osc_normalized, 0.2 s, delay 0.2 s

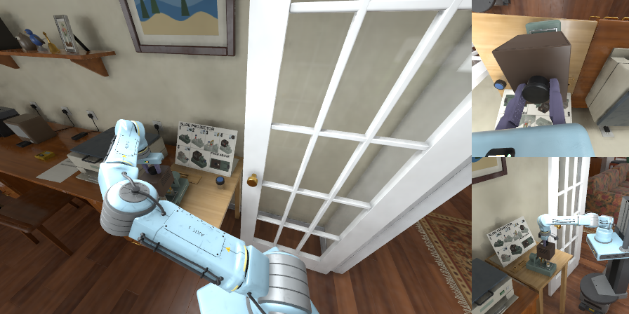R 632 279 268, 0 -1 -100, 45 89 0, 37. Head -25 39. Camera 17 148 752, 70 -33 -63, -43 -90 0

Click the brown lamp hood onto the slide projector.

[-0.017, -0.005, -0.042, 0.002, -0.031, 0.002, 0.24, 0.000, 0.000]
